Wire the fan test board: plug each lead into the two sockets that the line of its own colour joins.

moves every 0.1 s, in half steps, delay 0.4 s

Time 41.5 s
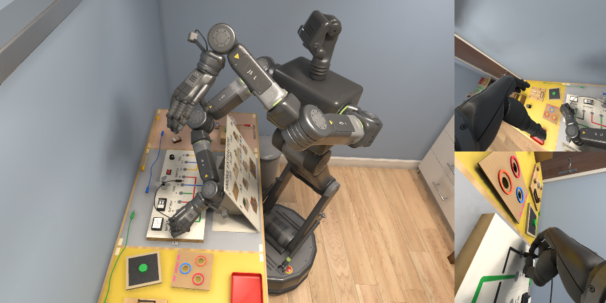C545 R457768415436574519465494407002t518535606i519557608m506545563r490543556l478541551e480706502 L478635421500600500575500566096t515512623i521394624m504394625r487393622l472396602e555630406

R502510502498500502500t503522486i505479485
R502514502496500501500t503523485i505478484
R502516502496500501500i505477483m500500499
R502516502498500502500r500501499l500500499
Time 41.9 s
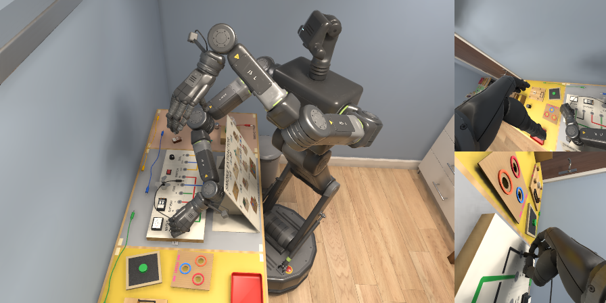C545 R457768415436574519465494407002t518535606i519557608m506545563r490543556l478541551e481706502 L478635421500600500575500566096t515512623i521394624m504394625r487393622l472396602e555630406

R504516503498500502500t504523485
R503516505496500499500
R503516505496500499500
R502518502
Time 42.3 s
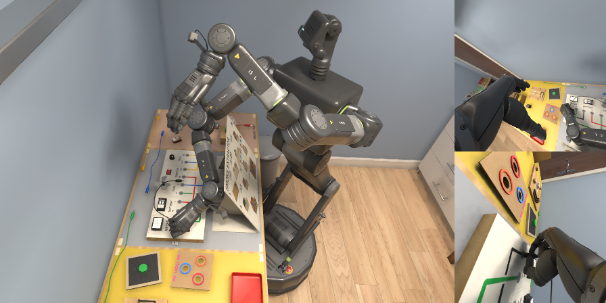C545 R457769415435574517465491407001t517535606i519558608m506545563r490542557l479541552e481708502 L479635421500600500575500566096t515512623i521394624m504394625r487393622l472396602e555630406

R502518502
R502520502
hold
R502520502
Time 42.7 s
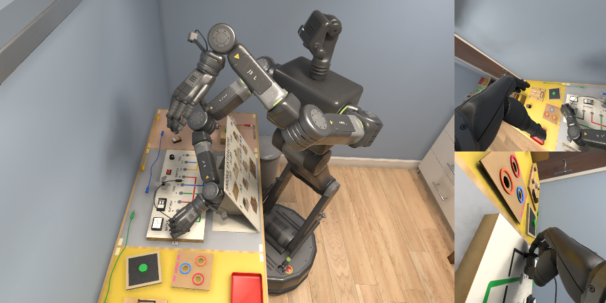C545 R457770415434574515465487407001t516536605i519558609m506545563r490543556l478541551e482708503 L479635421500600500575500566096t515512623i521394624m504394625r487393622l472396602e555630406

R501522504
hold
hold
hold
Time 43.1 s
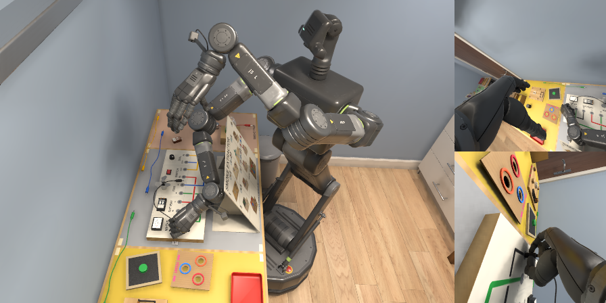C545 R457770415434574515465487407001t515536605i519558609m506545563r490543556l478541551e482709503 L479635421500600500575500566096t515512623i521394624m504394625r487393622l472396602e555630406

hold
hold
hold
hold
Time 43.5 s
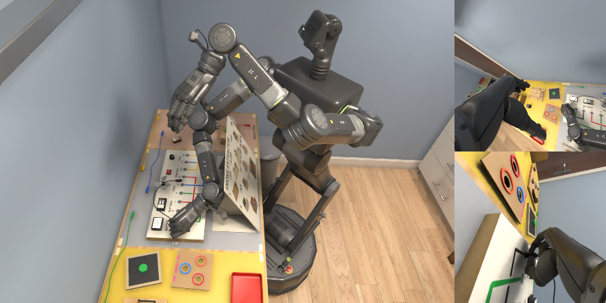C545 R457771415434574514465487407000t515536605i518558609m506545563r490543556l478541551e482709503 L479635421500600500575500566096t515512623i521394624m504394625r487393622l472396602e555630406

hold
hold
hold
hold
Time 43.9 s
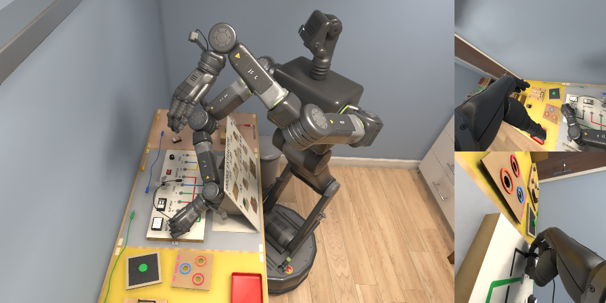C545 R457771415434574514465487407000t515536605i518558609m506545563r490543556l478541551e482709503 L479635421500600500575500566096t515512623i521394624m504394625r487393622l472396602e555630406

hold
hold
R500496500
R502492502t505519489i504480485m500500501r500499501l500500501
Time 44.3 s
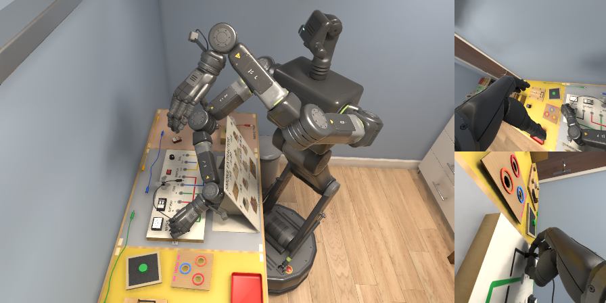C545 R457771415434574514465487407000t515536605i518558609m506545563r490543556l478541551e482709503 L479635421500600500575500566096t515512623i521394624m504394625r487393622l472396602e555630406

R502492502500500500500t503507497i501491493m500499505r500497503l501498503
R504490503t502497500i500503497m500498510r500497508l501498505
R506476501498496498500t501494502i499507499m500499509r500499506l501498507
R510458497499490494500t501492502i499507499m500500507r500499505
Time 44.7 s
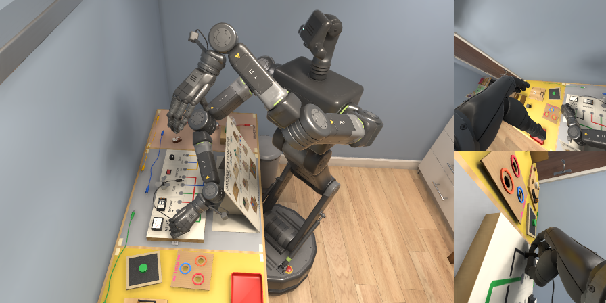C545 R457770415435575515465488407000t516536605i519558609m506545563r490543556l478541551e481708503 L478635421500600500575500566096t515512623i521394624m504394625r487393622l472396602e555630406

R511446494499484490500t500495501m500500503r500500503
R507442491498480488500i500501500m500500502l500500502
R501440490498476484500r500500502e466454527
R501440494499470480500t500501500e463446533
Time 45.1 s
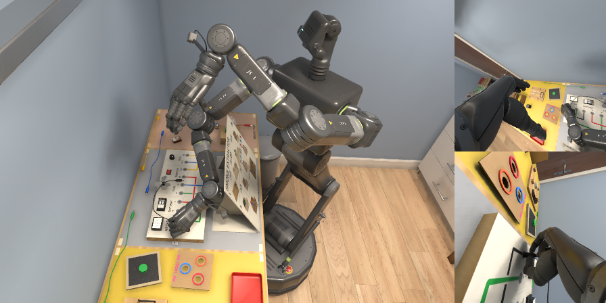C545 R458767415436576513467488406005t517533606i518562607m506543572r490541563l479539557e479706505 L478635421500600500575500566096t515512623i521394624m504394625r487393622l472396602e555630406

R503442510499466476500
R506452531502462474500
R513462552504460474500
R520474570506458473500
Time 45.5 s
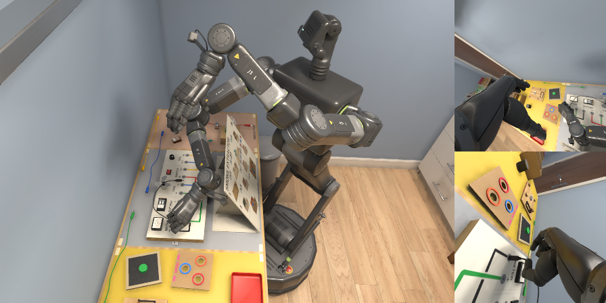C545 R459755413443582502482490402010t518529607i518565608m506543574r490540565l479539560e472697511 L478635421500600500575500566096t515512623i521394624m504394625r487393622l472396602e555630406

R523484578508458471500
R523488582510460471500
R522492584512460473500e497472566
R522496586514460476500e504496559
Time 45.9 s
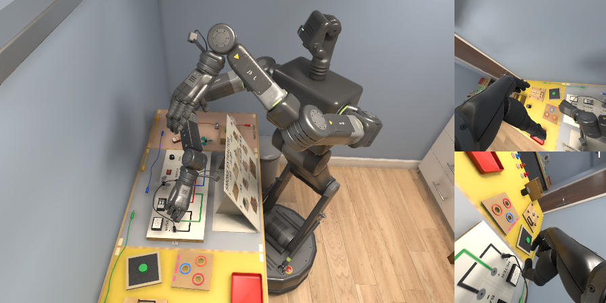C545 R461747420460591490508493401009t518530607i518565608m506543575r490540566l479539560e465685527 L478635421500600500575500566096t515512623i521394624m504394625r487393622l472396602e555630406

R522502588516460476500
R518502587516460476500
R510508584517462478500
R502510581519466481500
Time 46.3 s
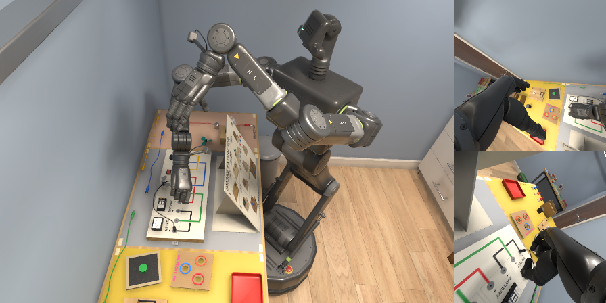C545 R466745438482598488536496407009t518530607i518565608m506543575r490540566l479539560e464678541 L478635421500600500575500566096t515512623i521394624m504394625r487393622l472396602e555630406

R493514576519468482500
R484518570516470486500
R475524559516474490500
R469528550513478492500e498506484
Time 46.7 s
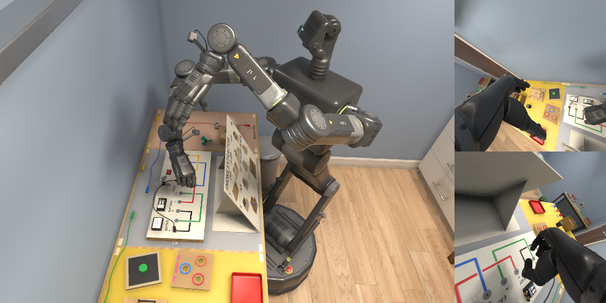C545 R469746456500600497560497420009t518530607i518565608m506543575r490540566l479539560e465679549 L478635421500600500575500566096t515512623i521394624m504394625r487393622l472396602e555630406

R468528538509486495500e498506484
R472528526e501508492
R480526515
R485522508
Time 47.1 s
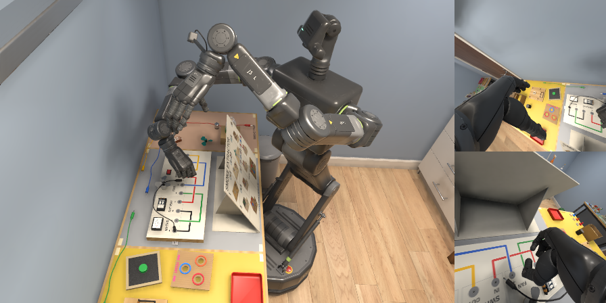C545 R465750471509599508575499434009t518530607i518565608m506543575r490540566l479539560e466681548 L478635421500600500575500566096t515512623i521394624m504394625r487393622l472396602e555630406

R493512503
hold
R502498500
hold
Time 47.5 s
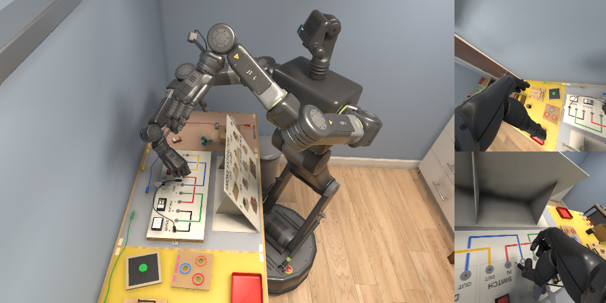C545 R459756476510599511578499437009t518530607i518565608m506543575r490540566l479539560e466683546 L478635421500600500575500566096t515512623i521394624m504394625r487393622l472396602e555630406

R502498500t500497500i500502500
R498508500493500507500
R494518497484498512500
R494524497482498516500
R494524497482498516500
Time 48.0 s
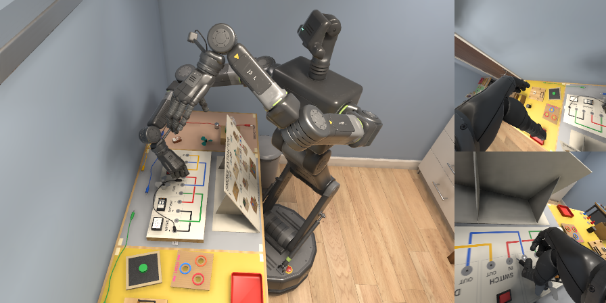C545 R458758476510599511578500437010t518530607i518565608m506543575r490540566l479539560e466684546 L478635421500600500575500566096t515512623i521394624m504394625r487393622l472396602e556630406

R494524497480498515500
R494524497482498516500
R498526498488500510500
R502526498
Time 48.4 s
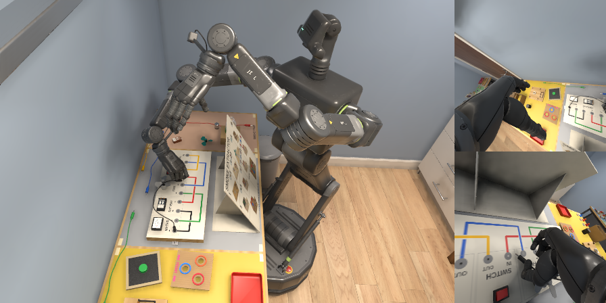C545 R456763475500600499579500438013t518527607i518567608m506543575r490540566l479539560e467686550 L478635421500600500575500566096t515512623i521394624m504394625r487393622l472396602e555630406

R502522500
R502514500
R504506501
R504500499
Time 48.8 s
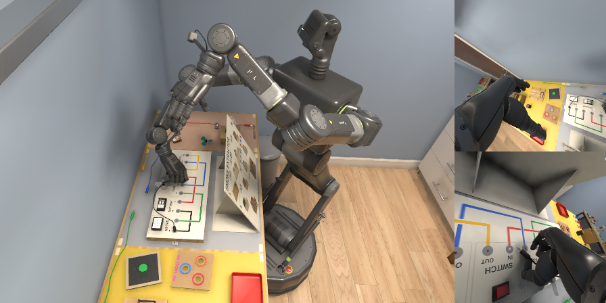C545 R455769474493599490579500438013t518527607i518567608m506543575r490540566l479539560e469688553 L478635421500600500575500566096t515512623i521394624m504394625r487393622l472396602e555630406

hold
hold
Rt500503500i500497500
Rt500505500i500495500
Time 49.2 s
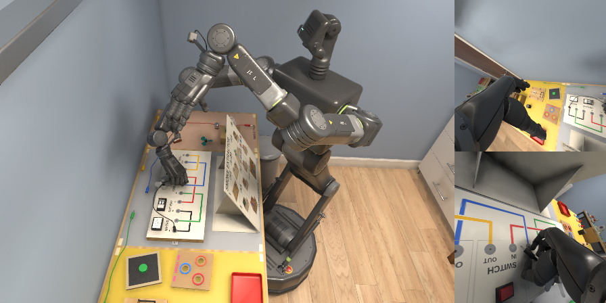C545 R455771474492599490579500438013t518527607i518567608m506543575r490540566l479539560e469690552 L478635421500600500575500566096t515512623i521394624m504394625r487393622l472396602e555630406

Ri500495500
Ri500495500
Rt500502500i501495500
Ri501495500
Rt500502500i501495500
Rt500500499i500498499m500500499
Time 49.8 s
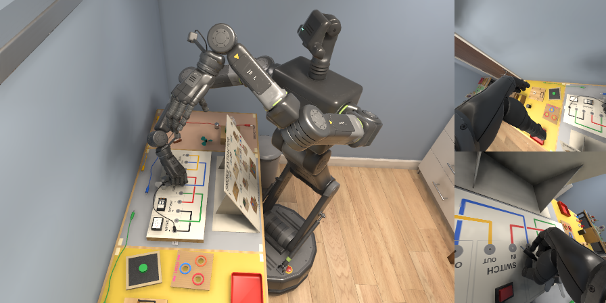C545 R455771474493599490579500438006t518532607i518561608m506543575r490540566l479539560e469690552 L478635421500600500575500566096t515512623i521394624m504394625r487393622l472396602e555630406

R502498500t501503497i501496497m500500497r500501498l500501498
Rt501506496i501494495r500500497l501500497
Rm500500497
Rt501507498i501493497m500500497r500500497l501501497
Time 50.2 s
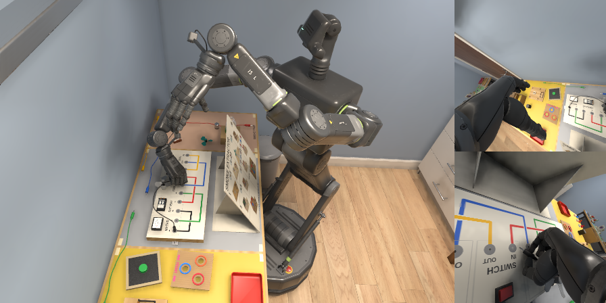C545 R455771474493599490579500438003t517532607i519558609m506543574r490540566l479539560e469690552 L478635421500600500575500566096t515512623i521394624m504394625r487393622l472396602e555630406

Rm500500497r500500497l501500497
Rm500500497
Ri501492496m500500497r500500497l500500498
R502494500
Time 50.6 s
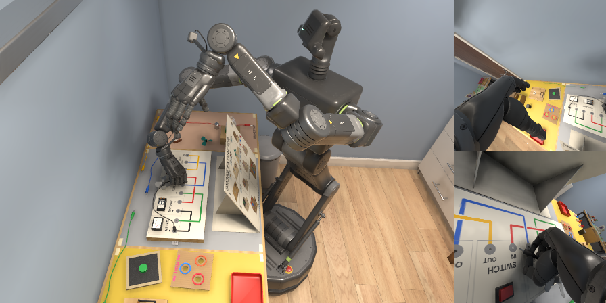C545 R454771474493599490579500438001t518534605i519557607m506544571r490540563l479539557e469690552 L478635421500600500575500566096t515512623i521394624m504394625r487393622l472396602e555630406

R500478498500502500500m500500497r500501497l500500498
R499460496500506500500e495476509
R497442492500512500500m500500497r499501498l500501498
R495428489500516500500
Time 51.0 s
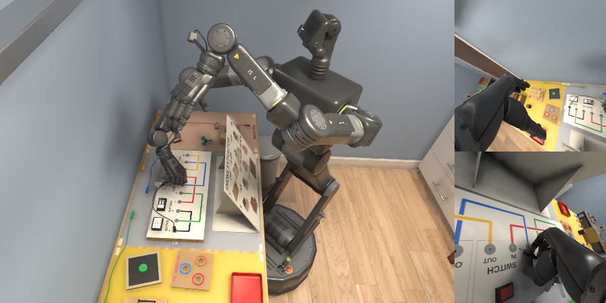C545 R455771474493599490579500438001t518534606i518557608m507544567r491540559l479540554e469690552 L478635421500600500575500566096t515512623i521394624m504394625r487393622l472396602e555630406

R492416483500520500500
R489410476500524500500m500501499r500502499l500501499
R488412468500528500500
R489418464500532500500e494464501
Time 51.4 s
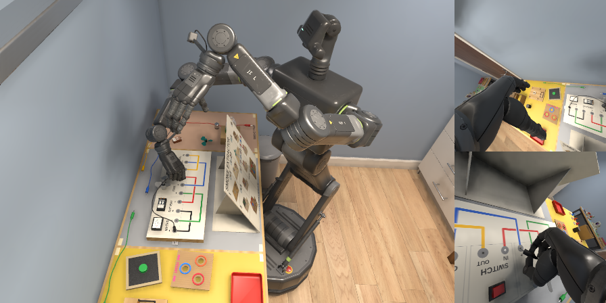C545 R453760473492599491574500433001t518534606i518557608m507544564r490541557l479540552e468684555 L478635421500600500575500566096t515512623i521394624m504394625r487393622l472396602e556630406

R488426456500534500500
R487438450500532500500
R490452440498534502500
R492468440497534506500
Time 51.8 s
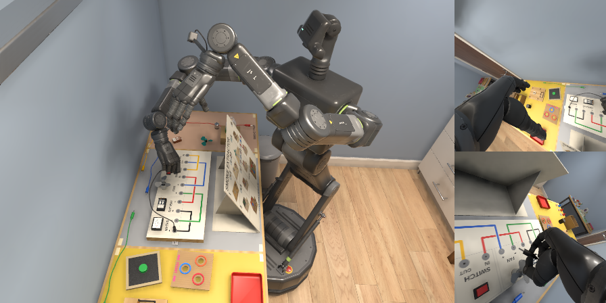C545 R450742467490599493558500419002t518534606i518557608m507545563r490543556l478541551e467677557 L478635421500600500575500566096t515512623i521394624m504394625r487393622l472396602e555630406

R496488441494532511500
R502506446493530517500
R511522453493530521500
R518538462493528523500
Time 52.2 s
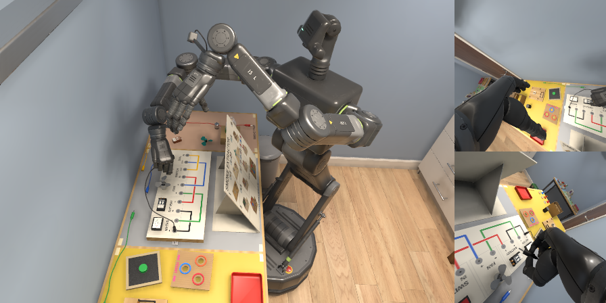C545 R447732455487599495536500407002t518534606i518557608m507545563r490543556l478541551e465673551 L478635421500600500575500566096t515512623i521394624m504394625r487393622l472396602e555630406

R523552469492526525500
R526560475492524525500
R523564481492524525500
R520568485495524523500
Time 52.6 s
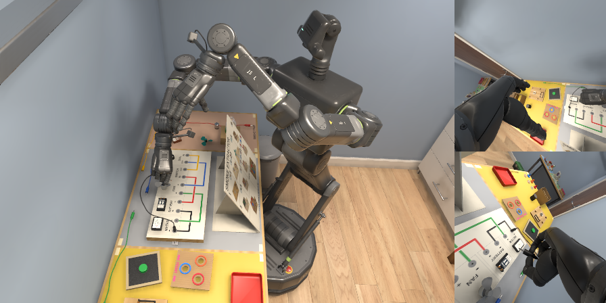C545 R448736444472596495515499401002t518534606i518557608m507545563r490543556l478541551e464673546 L478635421500600500575500566096t515512623i521394624m504394625r487393622l472396602e555630406

R518564490497520522500
R515558494497516518500
R508548497498512514500e513540480
R506538499499508510500
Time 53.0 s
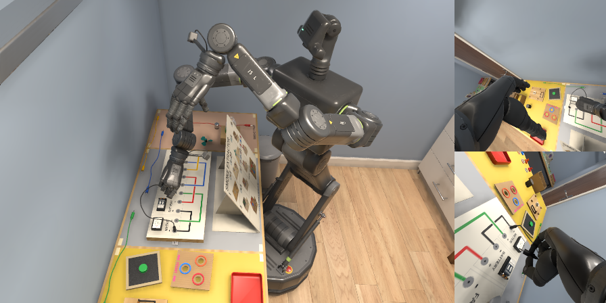C545 R452751440455589497498496400002t518534606i518557608m507545563r490543556l478541551e466686541 L478635421500600500575500566096t515512623i521394624m504394625r487393622l472396602e555630406

R504520499501504506500
hold
hold
R502498500
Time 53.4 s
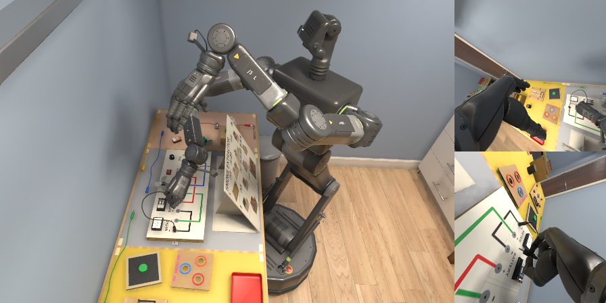C545 R453761439446584500490494401002t518534606i518557608m507545563r490543556l478541551e469695537 L478635421500600500575500566096t515512623i521394624m504394625r487393622l472396602e555630406

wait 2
R496510497
R491520495
R493516495
hold
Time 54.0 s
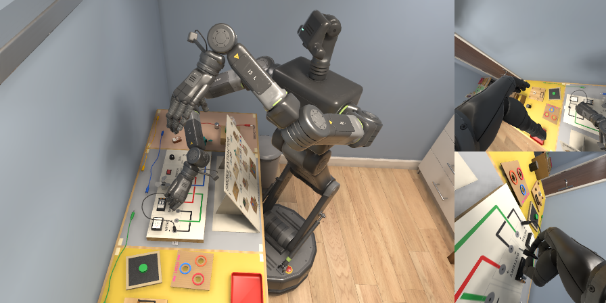C545 R453763439445584501489494401002t518534606i518557608m507545563r490543556l478541551e469696536 L478635421500600500575500566096t515512623i521394624m504394625r487393622l472396602e555630406

hold
hold
hold
R502504502t501507497i502491495
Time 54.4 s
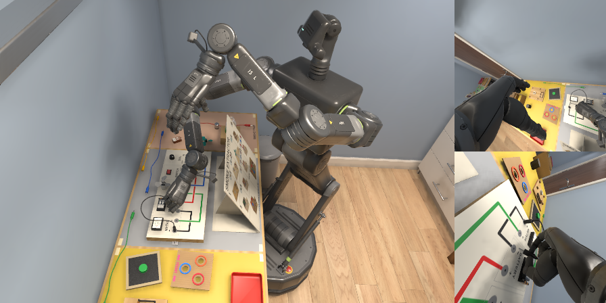C545 R451766438445584501489494401002t518534606i518557608m507545563r490543556l478541551e469698535 L478635421500600500575500566096t515512623i521394624m504394625r487393622l472396602e555630406

R502510502
R502512500
R504510501
R506506501
R510502501
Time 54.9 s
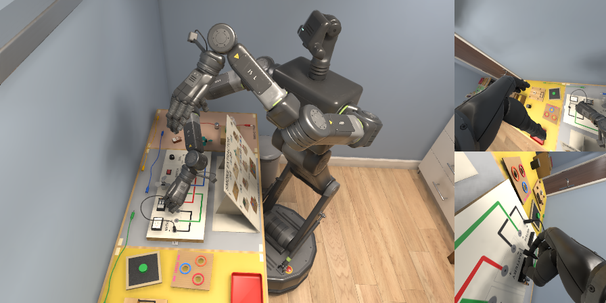C545 R451767439445584501489494401001t518534606i519556608m507545563r490543556l478541551e470698535 L478635421500600500575500566096t515512623i521394624m504394625r487393622l472396602e555630406

R512500502
R512498502500500502500
R514498500502502514500
R516496498502502527500
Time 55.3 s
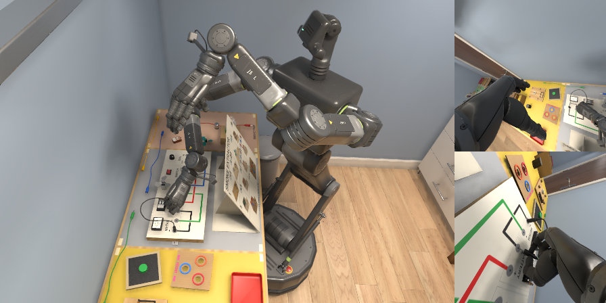C545 R452769439445584501489494401001t518534606i519556608m507545563r490543556l478541551e470700535 L478635421500600500575500566096t515512623i521394624m504394625r487393622l472396602e555630406

R519496495504502531500
R519498495505502533500
R519500495505502533500
R517500496504502531500
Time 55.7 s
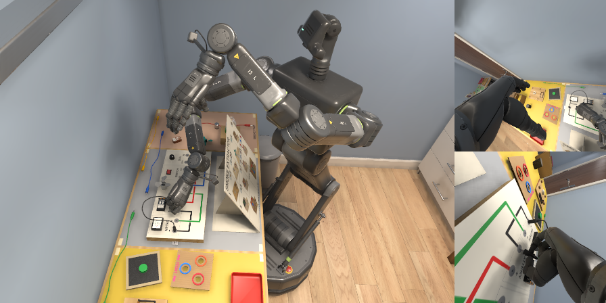C545 R453768439440580502488494401001t518534606i519556608m507545563r490543556l478541551e472702534 L478635421500600500575500566096t515512623i521394624m504394625r487393622l472396602e555630406

R512502498501500520500
R508504499501500508500
R504506501e499498492
R504508501
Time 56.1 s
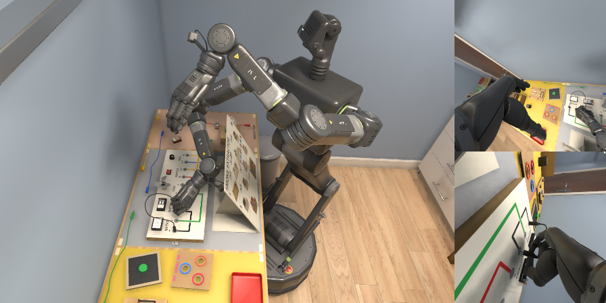C545 R455767438423564505488494401001t517535606i519556608m507545563r490543556l478541551e475708529 L478635421500600500575500566096t515512623i521394624m504394625r487393622l472396602e555630406

hold
hold
hold
hold
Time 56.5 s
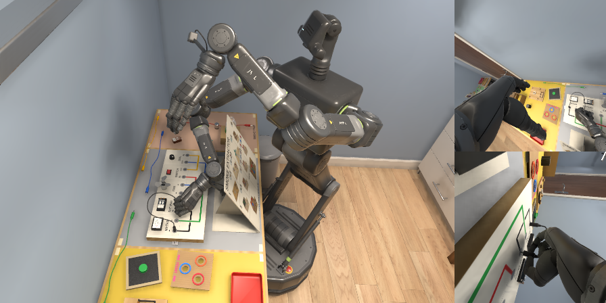C545 R456768438419559506488494401001t517535605i519556608m507545563r490543556l478541551e475708528 L478635421500600500575500566096t515512623i521394624m504394625r487393622l472396602e555630406

hold
hold
R502506498t502513493i502487491m500500501r500500501l500500501
R502510498t504521488i504480486
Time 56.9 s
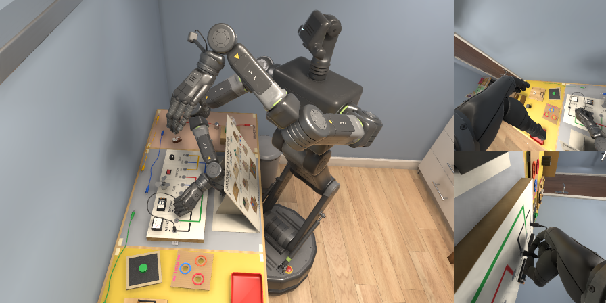C545 R456768438419559506488494401001t517535605i519556608m507545563r490543556l478541551e475708528 L478635421500600500575500566096t515512623i521394624m504394625r487393622l472396602e555630406

R504514501t504522486i504479484
R506516501t505522487i504478484m500500499r500500499
R504516501500500500500l500500499
R504514501
R504514501t506522486
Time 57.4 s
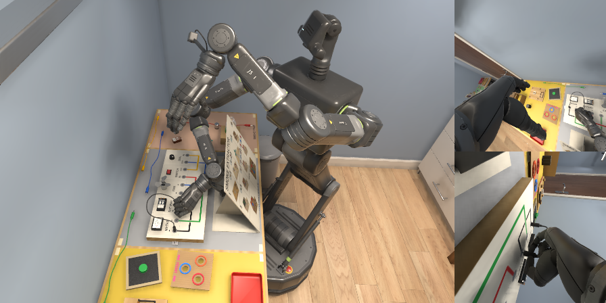C545 R456769438419559506488493401000t515536605i519556607m507545564r490543557l478541552e475709528 L478635421500600500575500566096t515512623i521394624m504394625r487393622l472396602e555630406

R502516500500500500500
R502518500
R502520502500498498500
R504520503
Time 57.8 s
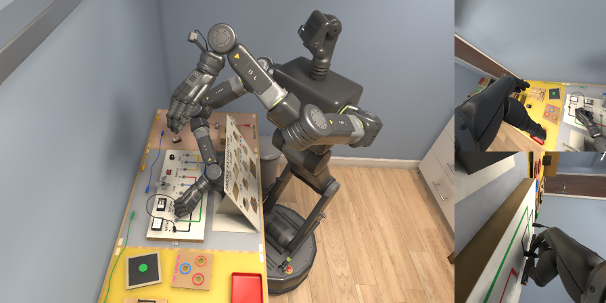C545 R456770438419558505488493401000t514536605i519556607m507545563r490543556l478541551e476710527 L479635421500600500575500566096t515512623i521394624m504394625r487393622l472396602e555630406

hold
R503522505
hold
hold
